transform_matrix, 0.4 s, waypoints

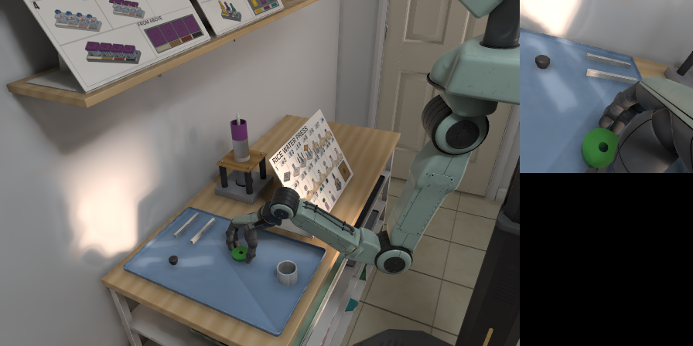R 553 239 26, 8 25 -97, 96 -29 0, 59, tips 20 17 149, 31 94 150, 8 97 150, -13 48 80. Base. Camera -70 902 877, 53 -66 -53, -80 -59 -6
matrix: 0.280 0.957 0.079 0.553 0.925 -0.291 0.246 0.239 0.259 0.004 -0.966 0.026; gripper: 0.059; thumb: 0.020 0.017 0.149; index: 0.031 0.094 0.150; middle: 0.008 0.097 0.150; ring: -0.013 0.048 0.080
base: 0.000 0.000 0.000

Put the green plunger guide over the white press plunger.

matrix: 0.280 0.957 0.075 0.552 0.925 -0.290 0.247 0.240 0.258 0.000 -0.966 0.025; gripper: 0.053; thumb: 0.020 0.018 0.149; index: 0.031 0.091 0.150; middle: 0.008 0.090 0.150
